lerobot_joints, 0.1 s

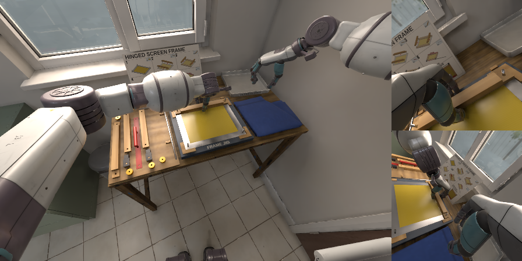R joints 114 70 -97 95 107 -51 -30, 728 -400 224, -1 0 -100, 68 74 -1, 50, tips 22 23 153, 30 93 155, 6 93 154. L joints 95 12 -93 83 36 -78 89, 794 -128 50, 1 0 -100, -99 -17 -1, 43, tips 21 -26 153, 30 -89 155, 6 -89 154. Torso joints 485. Base. Head -8 54. Camera 186 -10 640, 59 -8 -80, -13 -99 0
{"right_j1.pos": 113.5, "right_j2.pos": 70.3, "right_j3.pos": -96.9, "right_j4.pos": 95.0, "right_j5.pos": 107.3, "right_j6.pos": -51.2, "right_j7.pos": -29.6, "right_grip.pos": 42, "right_thumb_x.pos": 21.7, "right_thumb_y.pos": 22.6, "right_thumb_z.pos": 153.4, "right_index_x.pos": 29.6, "right_index_y.pos": 92.9, "right_index_z.pos": 154.8, "right_middle_x.pos": 6.0, "right_middle_y.pos": 93.0, "right_middle_z.pos": 154.4, "left_j1.pos": 95.1, "left_j2.pos": 12.1, "left_j3.pos": -93.4, "left_j4.pos": 83.0, "left_j5.pos": 36.0, "left_j6.pos": -78.5, "left_j7.pos": 89.2, "left_grip.pos": 36, "left_thumb_x.pos": 21.4, "left_thumb_y.pos": -26.1, "left_thumb_z.pos": 153.0, "left_index_x.pos": 30.1, "left_index_y.pos": -89.3, "left_index_z.pos": 154.8, "left_middle_x.pos": 6.2, "left_middle_y.pos": -89.1, "left_middle_z.pos": 154.5, "t1.pos": 485.1, "forward.pos": 0.0, "left.pos": 0.0, "turn_left.pos": 0.0, "pan.pos": -7.7, "tilt.pos": 53.6}

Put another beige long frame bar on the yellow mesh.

{"right_j1.pos": 113.5, "right_j2.pos": 70.3, "right_j3.pos": -96.9, "right_j4.pos": 95.0, "right_j5.pos": 107.3, "right_j6.pos": -51.2, "right_j7.pos": -29.6, "right_grip.pos": 42, "right_thumb_x.pos": 21.6, "right_thumb_y.pos": 22.6, "right_thumb_z.pos": 153.4, "right_index_x.pos": 29.6, "right_index_y.pos": 93.0, "right_index_z.pos": 154.8, "right_middle_x.pos": 6.0, "right_middle_y.pos": 93.6, "right_middle_z.pos": 154.5, "left_j1.pos": 95.6, "left_j2.pos": 12.3, "left_j3.pos": -92.9, "left_j4.pos": 83.6, "left_j5.pos": 36.4, "left_j6.pos": -79.1, "left_j7.pos": 88.9, "left_grip.pos": 36, "left_thumb_x.pos": 21.2, "left_thumb_y.pos": -26.3, "left_thumb_z.pos": 153.0, "left_index_x.pos": 30.1, "left_index_y.pos": -89.6, "left_index_z.pos": 154.3, "left_middle_x.pos": 6.3, "left_middle_y.pos": -88.8, "left_middle_z.pos": 154.5, "t1.pos": 485.1, "forward.pos": 0.0, "left.pos": 0.1, "turn_left.pos": 0.0, "pan.pos": -7.6, "tilt.pos": 53.6}
